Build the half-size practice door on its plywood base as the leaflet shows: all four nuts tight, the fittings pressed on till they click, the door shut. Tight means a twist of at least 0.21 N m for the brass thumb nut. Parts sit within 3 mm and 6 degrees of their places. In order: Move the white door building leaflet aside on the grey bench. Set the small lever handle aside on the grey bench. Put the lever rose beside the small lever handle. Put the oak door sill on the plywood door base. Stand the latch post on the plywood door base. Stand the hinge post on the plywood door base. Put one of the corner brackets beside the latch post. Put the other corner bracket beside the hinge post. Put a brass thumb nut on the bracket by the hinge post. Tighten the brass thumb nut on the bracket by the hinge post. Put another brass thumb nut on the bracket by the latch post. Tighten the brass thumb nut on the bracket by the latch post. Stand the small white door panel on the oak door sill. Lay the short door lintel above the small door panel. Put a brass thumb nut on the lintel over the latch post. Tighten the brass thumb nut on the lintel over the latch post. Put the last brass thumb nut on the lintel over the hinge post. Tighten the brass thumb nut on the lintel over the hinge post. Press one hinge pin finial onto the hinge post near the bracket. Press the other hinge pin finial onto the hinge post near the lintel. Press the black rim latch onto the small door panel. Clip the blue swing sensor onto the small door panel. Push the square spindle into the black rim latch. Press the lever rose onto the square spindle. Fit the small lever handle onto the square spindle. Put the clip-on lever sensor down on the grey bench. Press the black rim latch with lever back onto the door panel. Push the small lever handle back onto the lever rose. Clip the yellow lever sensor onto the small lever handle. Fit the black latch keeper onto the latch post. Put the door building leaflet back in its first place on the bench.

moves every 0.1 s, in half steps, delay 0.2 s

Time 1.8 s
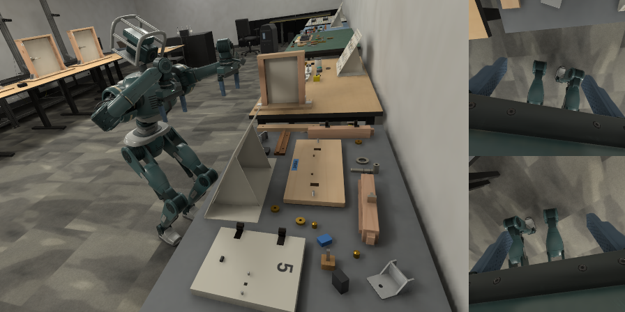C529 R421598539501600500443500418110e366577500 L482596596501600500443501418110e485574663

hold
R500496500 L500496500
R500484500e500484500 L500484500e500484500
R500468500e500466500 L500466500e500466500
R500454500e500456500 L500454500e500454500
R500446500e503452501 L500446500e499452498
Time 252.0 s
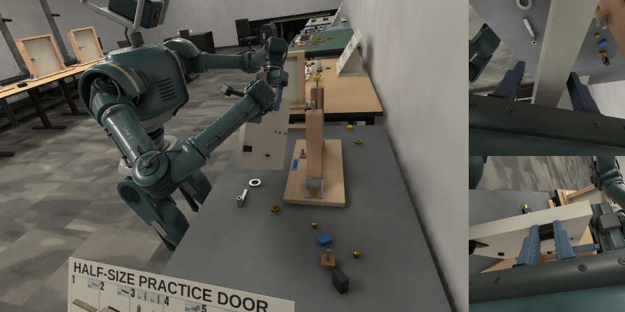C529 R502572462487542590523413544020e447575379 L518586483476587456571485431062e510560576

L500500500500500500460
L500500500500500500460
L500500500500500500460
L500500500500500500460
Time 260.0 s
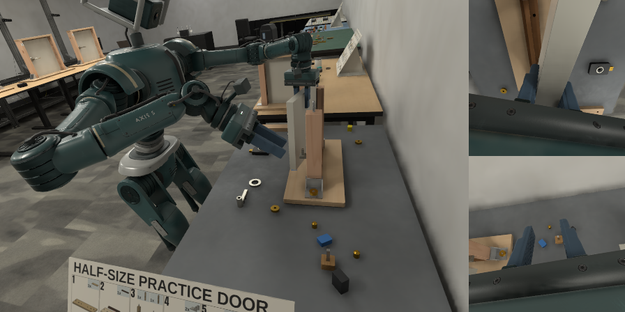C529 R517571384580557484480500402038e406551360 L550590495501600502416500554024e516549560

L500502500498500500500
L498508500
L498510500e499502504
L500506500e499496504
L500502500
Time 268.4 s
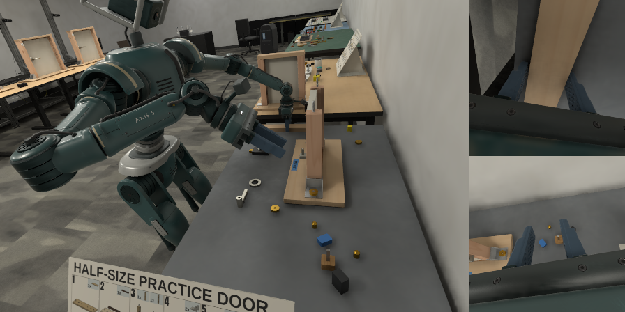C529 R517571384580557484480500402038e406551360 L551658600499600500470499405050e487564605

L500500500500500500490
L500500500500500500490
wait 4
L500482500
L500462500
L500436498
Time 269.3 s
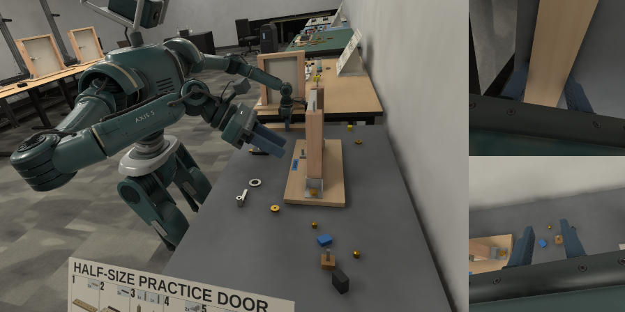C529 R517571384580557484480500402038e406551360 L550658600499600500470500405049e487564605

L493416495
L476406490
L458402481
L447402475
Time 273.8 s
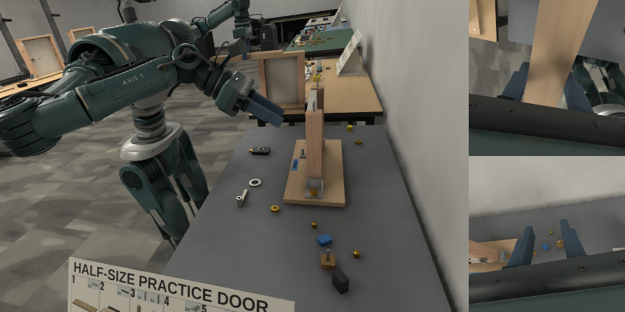C529 R517553384580557484480500402038e406533360 L505556578499600500470500405049e451522624

B490503466
B487503454
B485504444
B483505436
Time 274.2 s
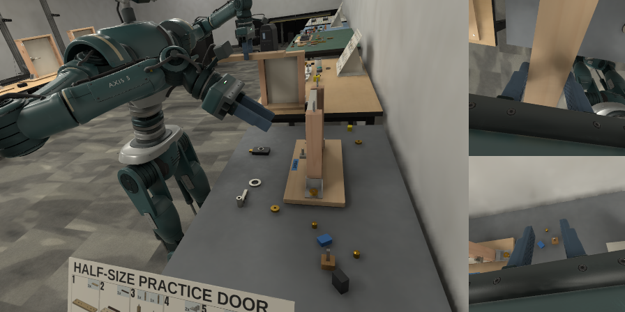C529 R509553380579557479475500403038e397533362 L508556574499600500464500407049e456522623

B481506429
L498498501 B480507425
B480507423
B480507423
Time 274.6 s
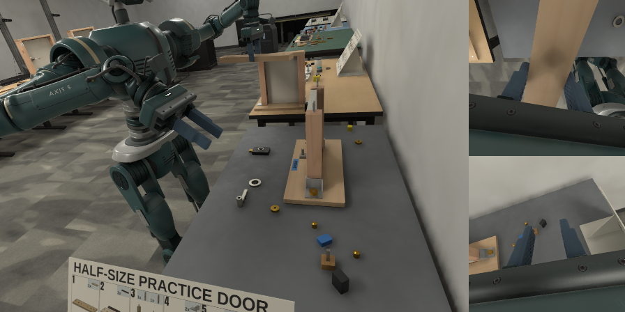C529 R479553368574557465457500410038e366533371 L515556559499600500447500415049e473522616

B480506425
B481506430
B483505437
B486504446
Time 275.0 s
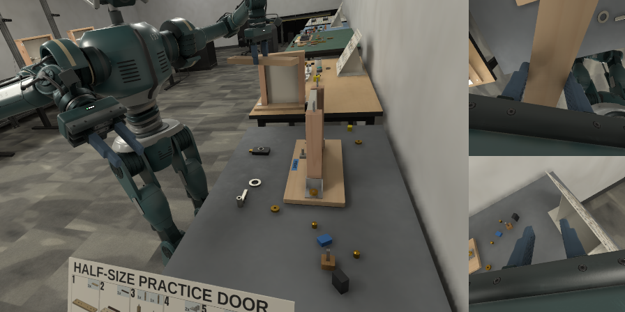C529 R440553361564557449438500422038e331533391 L519555539499600500429500429049e491522605

B488503456
B491503467
B494502479
B498501491
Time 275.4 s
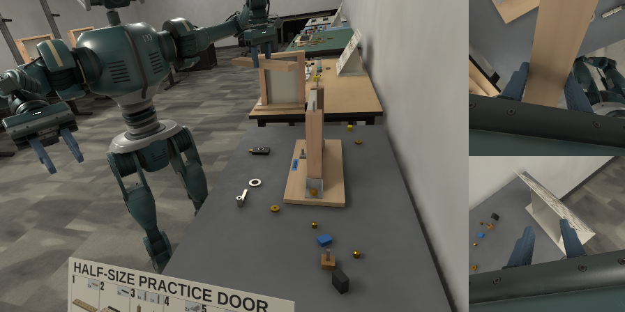C529 R412553362555557439425500433038e309533410 L519555524499600500418500442049e503522594

hold
hold
hold
hold
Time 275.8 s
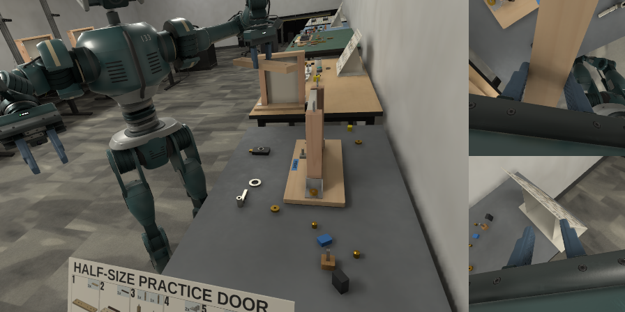C529 R405553363552557437423500436038e304533414 L519555521500600500416500445049e505522591

L512500492500506500500
L528502482500514500500
L548506472500522500500
L562506464500528500500
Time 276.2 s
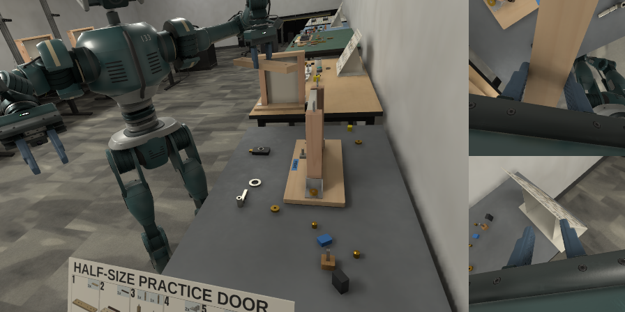C529 R405553363552557437423500436038e304533414 L520555520500600500415500447049e506522590

L576508457498534499500
L585510449498540499500
L590510448500542497500
L591508446500542497500
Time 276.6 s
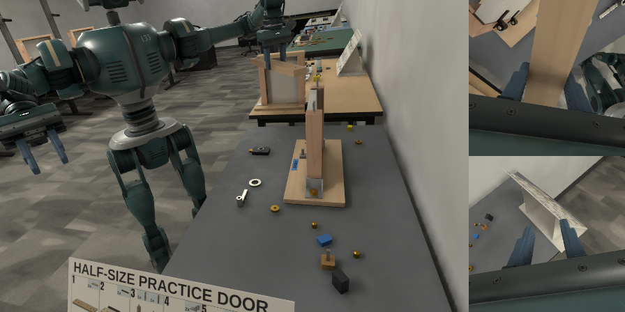C529 R405553363552557437423500436038e304533414 L533557513499600500406499465049e513524581

L591508449500542497500
L591508449498542499500
L590510448498542499500
L584512451500540497500e519496419
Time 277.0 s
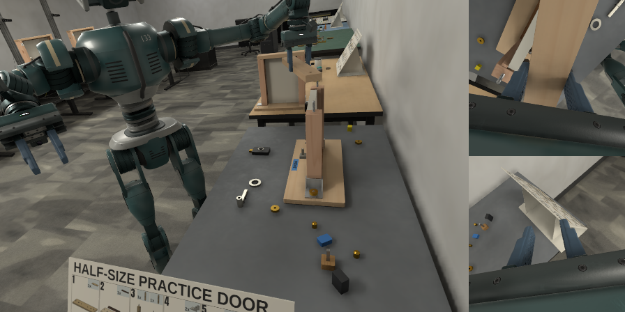C529 R405553363552557437423500436038e304533414 L552559502499600500400499496049e521528565

L564522462500530497500e511498438
L542530475498518496500
L520534488500510497500
L508528497
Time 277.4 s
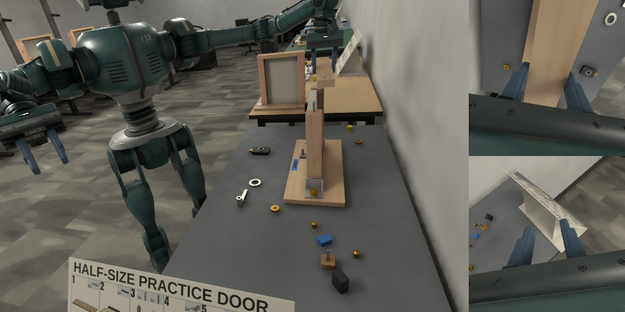C529 R406553363552557437423500436038e304533414 L569563492499600500403499524049e525528549

L500516500
hold
L500498500
hold
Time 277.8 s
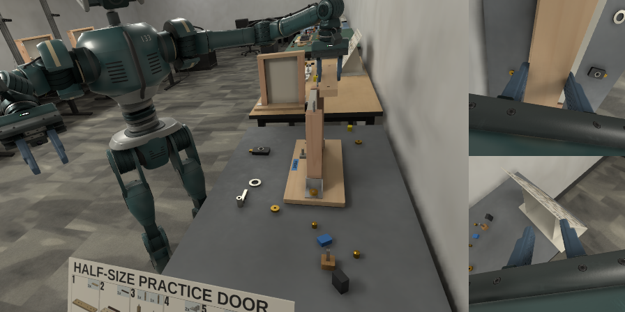C529 R406553363552557437423500436038e304533414 L572569491500600500404500528049e525530547

E502500
E517501
E546502
E580503
E609504
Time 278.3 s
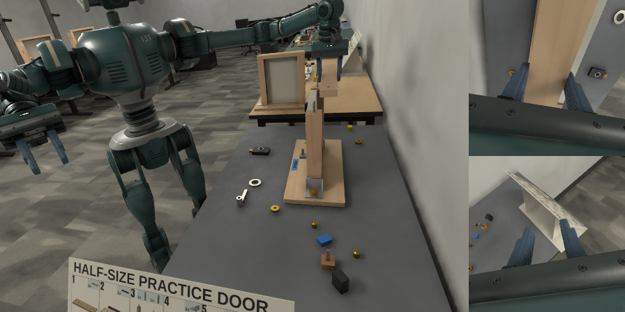C529 R405553363552557437423500436038e304533414 L572569491500600500404500528049e525530547

E627504
E630505
E617504
E589503
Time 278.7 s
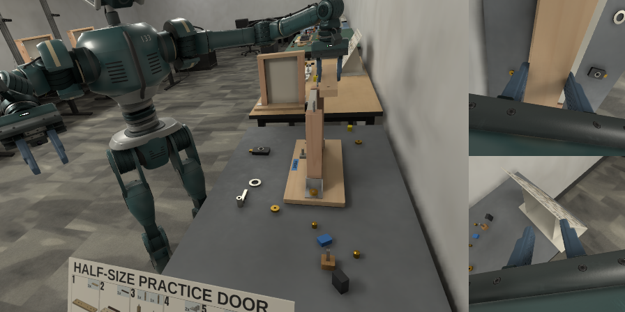C529 R406553363552557437423500436038e304533414 L572569491500600500404500528049e525530547

E553502
hold
hold
hold
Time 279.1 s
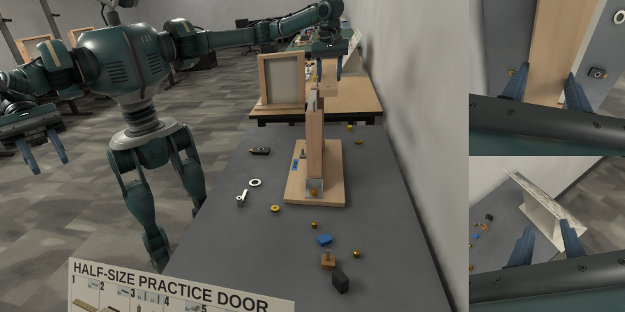C529 R405553363552557437423500436038e304533414 L572569491500600500404500528049e525530547

hold
hold
hold
L484500502498500500500
L466502505
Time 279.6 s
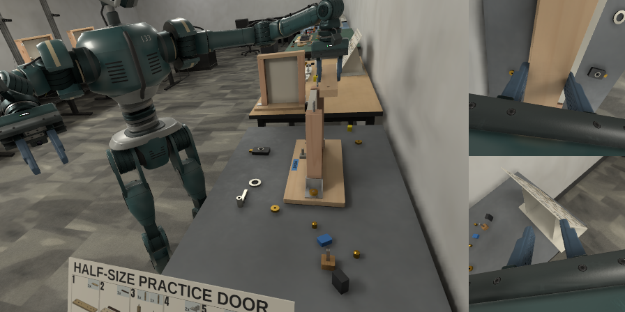C529 R405553363552557437423500436038e304533414 L572569491500600500404500528049e525530547

L458502507496498502500
L458502505
L466506505496500502500
L476510504
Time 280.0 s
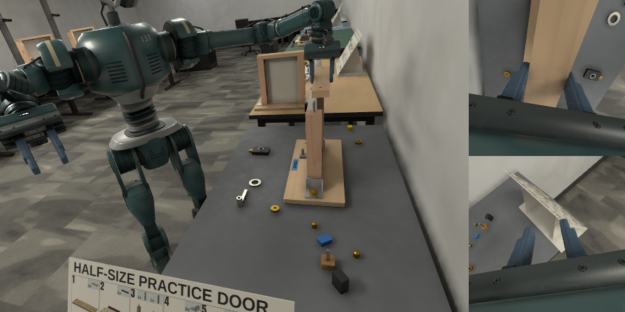C529 R405553363552557437423500436038e304533414 L565569492500600498404500527049e524531552

L488508502
hold
hold
hold
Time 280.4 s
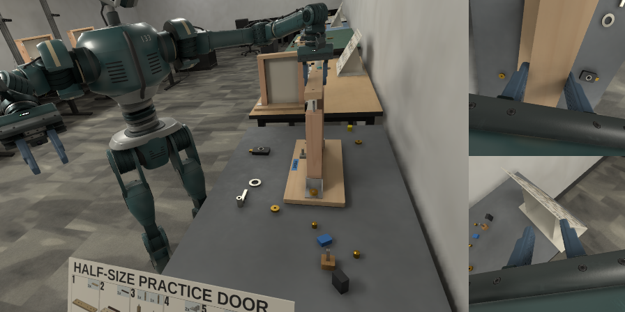C529 R405553363552557437423500436038e304533414 L561571492499600497404500528049e523531557

L502502500
L504508500
L502510500
L500510500
L500508500502498498500
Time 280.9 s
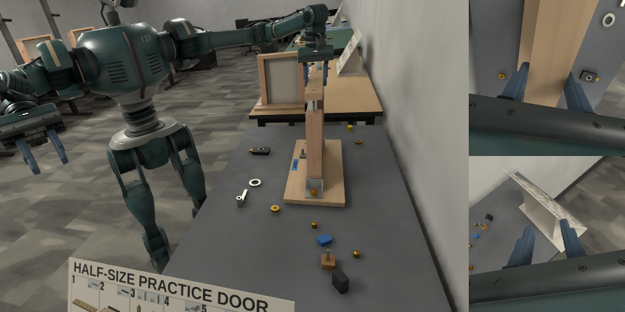C529 R405553363552557437423500436038e304533414 L561572492499600497404500528049e523532557

L500508500504498498500
L500508500504500498500
L500510500506500498500
hold
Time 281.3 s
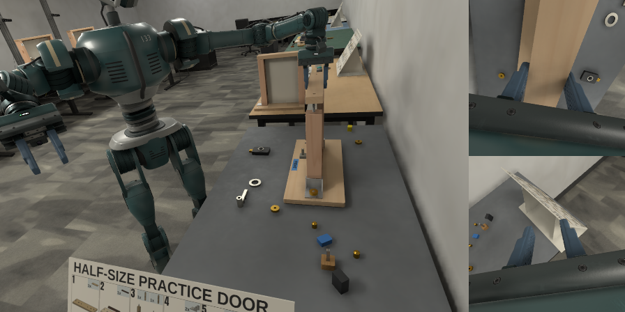C529 R405553363552557437423500436038e304533414 L561574492500600498404500527049e523532557

hold
hold
L500500500504500500500
L500496500
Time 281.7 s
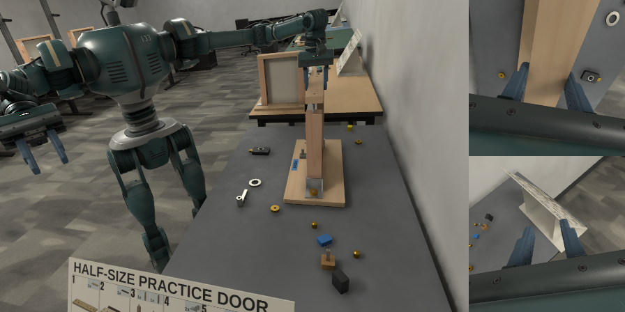C529 R405553363552557437423500436038e304533414 L561575492500600499404501527049e524532556

L500496500504502500500
L498496500504502498500
L498500500504500498500
L500502500504500498500
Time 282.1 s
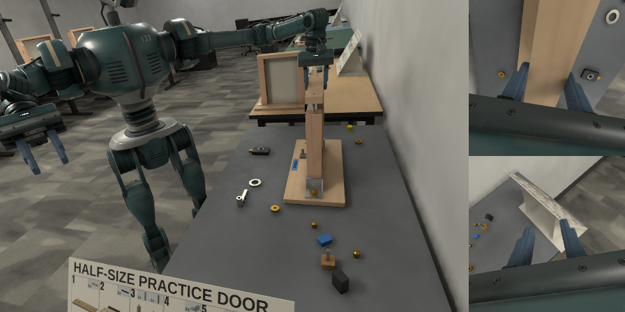C529 R405553363552557437423500436038e304533414 L561575492500600501404500528049e524532555

L500502500504500500500
L500502500504500500500
L500504500504500498500
L500504500504500498500
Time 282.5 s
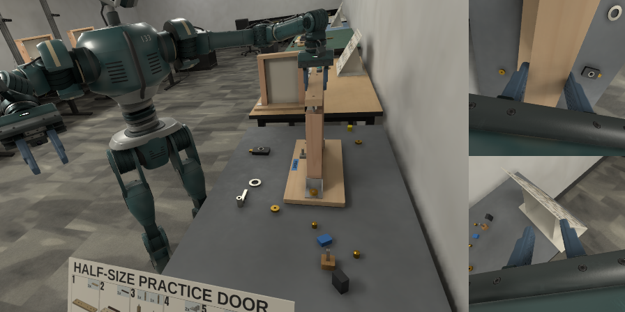C529 R405553363552557437423500436038e304533414 L561575492501600504404500528049e524533554

hold
L500500500
hold
hold
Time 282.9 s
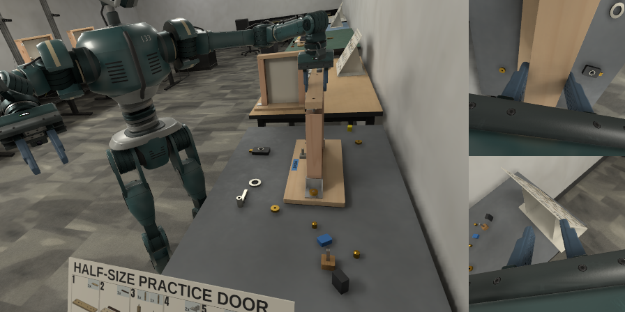C529 R405553363552557437423500436038e304533414 L561576492502600506404500528049e524533553

L500506500
L500514500498500500500
L500520502
L500520502
L500518500
L500516500
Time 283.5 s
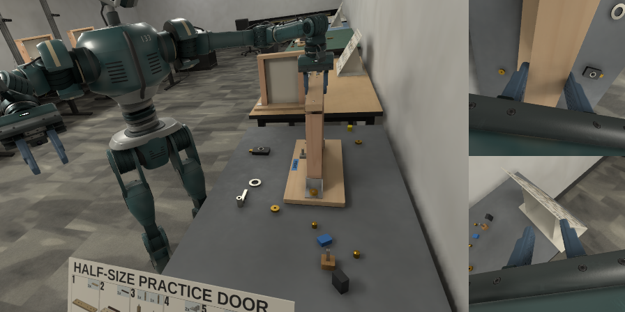C529 R405553363552557437423500436038e304533414 L561579492502600505404500528049e524534554

L500510500
hold
hold
L500504500500500500514
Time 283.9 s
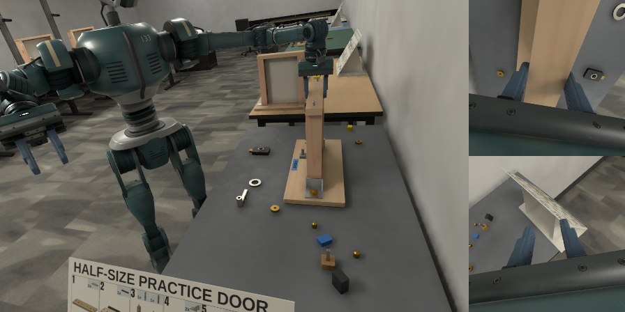C529 R405553363552557437423500436038e304533414 L561582492502600505404500528049e524534554

L500504500500500500511
hold
hold
hold
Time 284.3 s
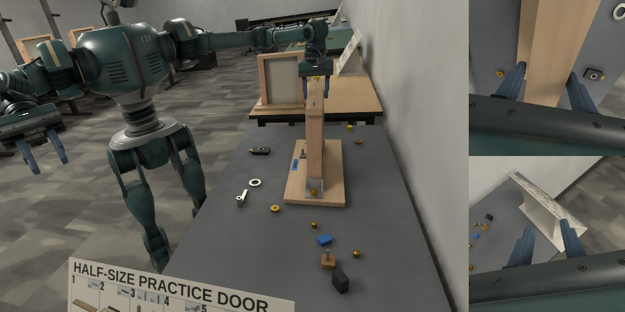C529 R405553363552557437423500436038e304533414 L561583492501600505404500528060e524534554

hold
L500482500
L498462498
L492442494
L482434486500496498500
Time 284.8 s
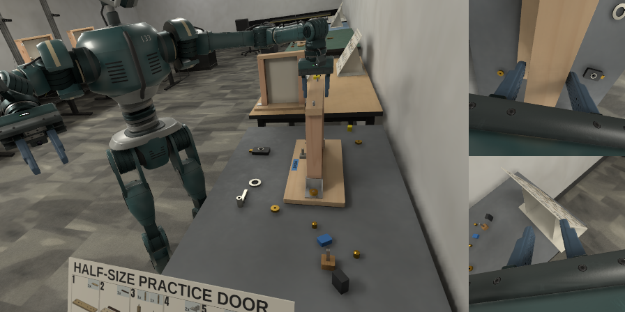C529 R406553363552557437423500436038e304533414 L561580492501600505404500528060e524534554

L457450467500476494500e504482486
L431476453498452490500e502494486
L417504441496438488500e502510480
L413524437494434490497e505512466
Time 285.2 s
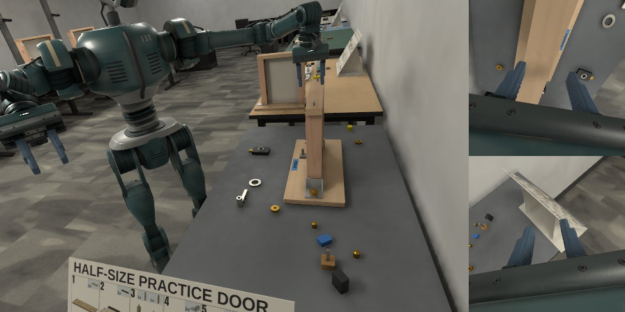C529 R405553363552557437423500436038e304533414 L554569487504600505401503516060e524531552

L419540435492430492507e503522460
L425552435490428494496e501528456
L431568437488426496500
L437578441486424498500
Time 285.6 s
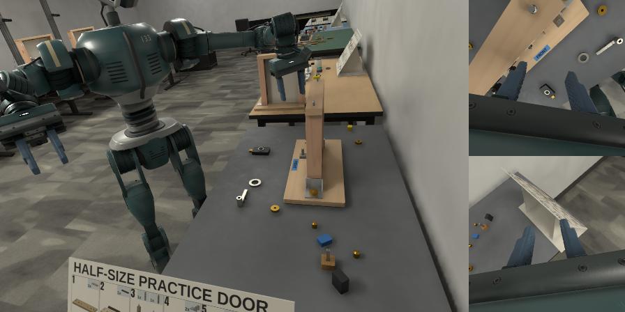C529 R405553363552557437423500436038e304533414 L537575473511599504406511466056e525534546

L445586445488424500500
L451590447488426504500
L455594449490428506500
L461598453490430506500
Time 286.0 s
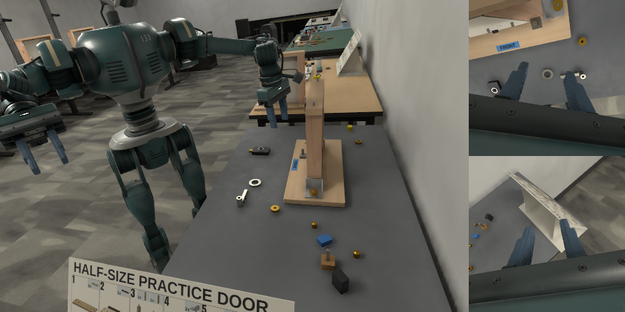C529 R405553363552557437423500436038e304533414 L524592461511599501439508421053e524542536

L467600455492430506500e479548460
L473602456494432506500
L481604456496434506500
L485604458498438508500
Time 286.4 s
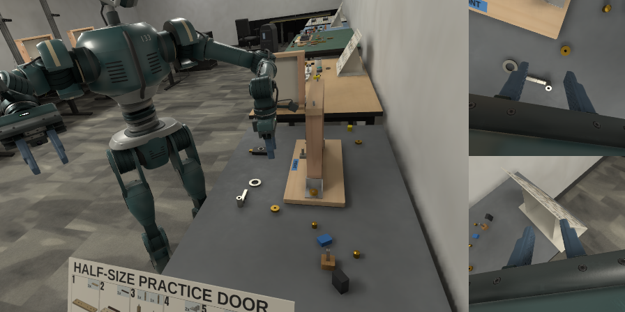C529 R405553363552557437423500436038e304533414 L516613450507600500486501401053e520554526

L491594460498446508500
L497580464498454506500
L498560474500466504500
L500540484500478502500
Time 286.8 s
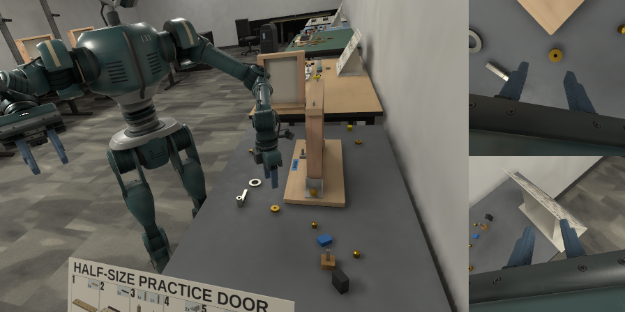C529 R405553363552557437423500436038e304533414 L513635441501600500529500404053e512565516

L502518490
hold
hold
hold
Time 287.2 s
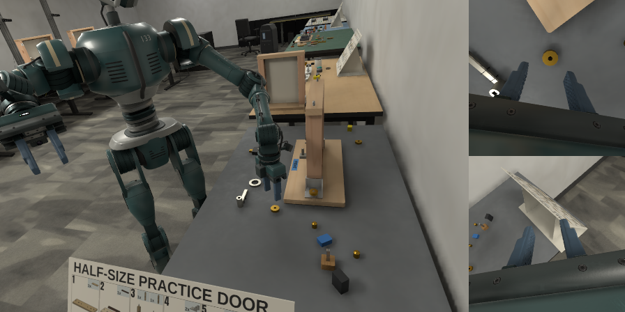C529 R405553363552557437423500436038e304533414 L513642438500600500542500409053e507569511

L500500500500498500500
hold
L500506500
L502518498
L504534496
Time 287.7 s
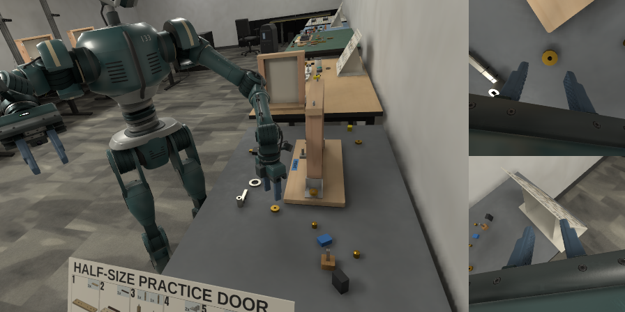C529 R405553363552557437423500436038e304533414 L513642438500600500543500410053e507569511

L504544496
L504548498
L504546498e482506486
L502540498
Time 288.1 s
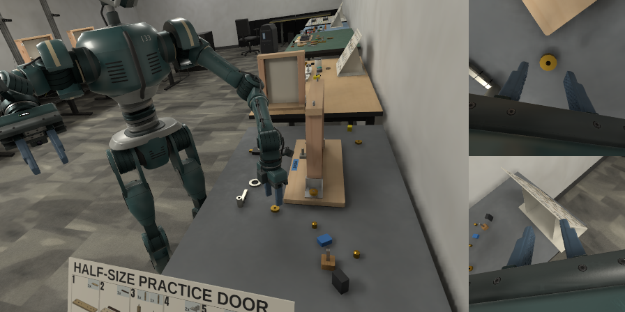C529 R405553363552557437423500436038e304533414 L513648437500600500543500410053e504571508

L500532498
L498522502
hold
hold
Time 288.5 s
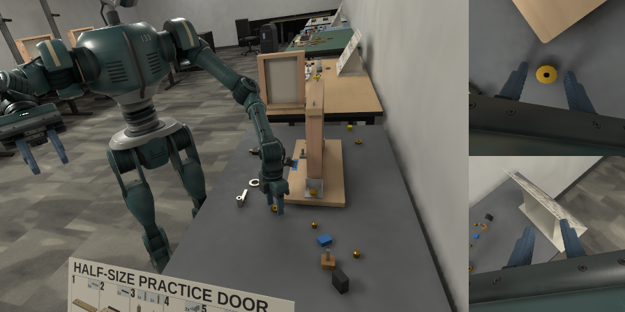C529 R405553363552557437423500436038e304533414 L514657437500600500543500410053e500573505

L502500500498500500460
L502500500500500500460
L500500500500500500460
L498500500500500500461
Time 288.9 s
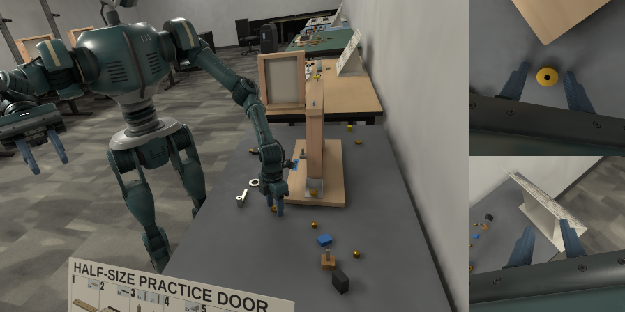C529 R405553363552557437423500436038e304533414 L514658437500600500543500410048e500573505

hold
hold
hold
hold
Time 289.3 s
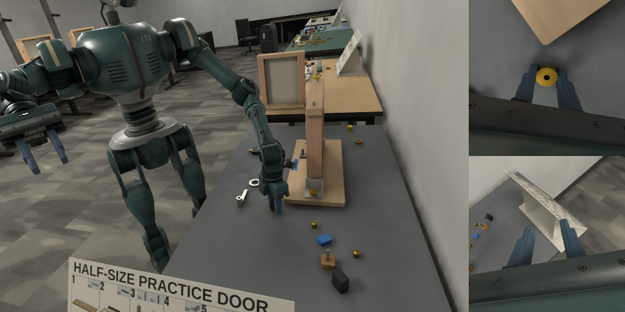C529 R405553363552557437423500436038e304533414 L514658437500600500543500410029e500573505

L500484500
L500466500
L502448498
L502440500
L500446498
